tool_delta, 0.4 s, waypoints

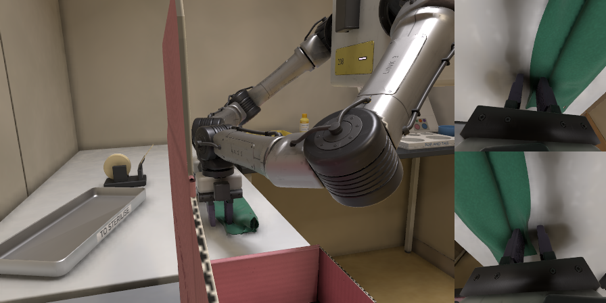R -50 300 829, 0 100 0, -98 0 -20, 26. L -27 300 684, 0 100 0, 98 0 20, 26. Base. Camera 313, -1 21 98, 100 3 0

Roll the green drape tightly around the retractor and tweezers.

R500499502500500500476 L500501503500500500474
